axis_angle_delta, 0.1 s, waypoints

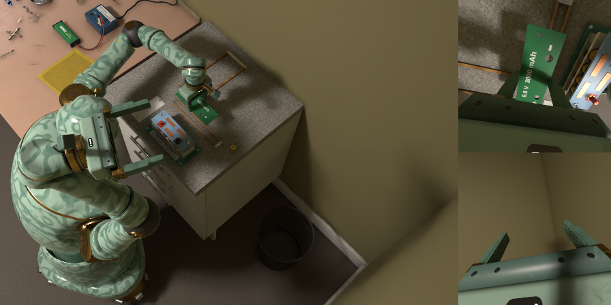R 349 -234 745, 99 3 10, 3 -100 -2, 110. L 531 224 82, 2 1 -100, -89 -45 -2, 59. Base. Camera 349 -674 1508, 15 42 -89, 96 -26 4

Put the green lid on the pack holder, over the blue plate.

right position: 0.0 0.0 0.0; rotation: 0.42 0.91 0.00 0.2
left position: -3.7 -4.2 1.5; rotation: 0.06 1.00 -0.05 0.7; gripper: 5.0
base: 0.0 0.0 0.0
